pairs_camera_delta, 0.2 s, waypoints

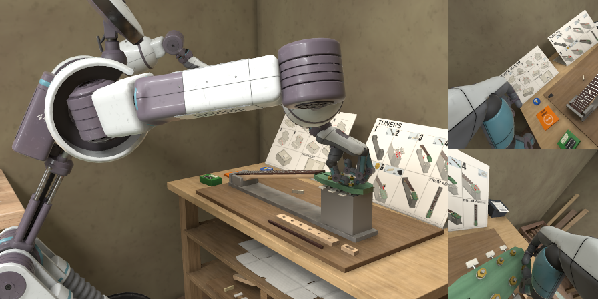R 353 96 1277, 10 98 19, 84 2 -54, 0, tips 19 43 134, 27 71 137, 9 55 79. L -73 -214 1882, 4 97 23, -94 12 -33, 42, tips 22 -16 147, 21 -101 148, 9 -55 93. Base. Camera 566, -4 -97 -23

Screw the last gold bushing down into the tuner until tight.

R: position x=-1 y=+1 z=-2 rotation rx=-0.1 ry=+0.8 rz=+0.5 thumb thumb_x=+0 thumb_y=-1 thumb_z=+0 index index_x=+0 index_y=+1 index_z=+0 middle middle_x=+0 middle_y=+0 middle_z=+0 | L: position x=-1 y=+0 z=-1 thumb thumb_x=-1 thumb_y=-1 thumb_z=+0 index index_x=+0 index_y=+0 index_z=+0 middle middle_x=+0 middle_y=+0 middle_z=-1
